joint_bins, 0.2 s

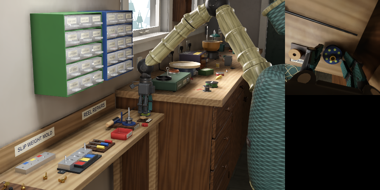R joints 157 31 -21 104 -27 -44 4, 621 -610 35, 0 -1 -100, -31 -95 1, 65. Torso joints 411. Camera 536 1450 606, 5 -97 -23, -100 -5 1

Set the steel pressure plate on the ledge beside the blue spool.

135 126 128 127 129 119 128 147 128
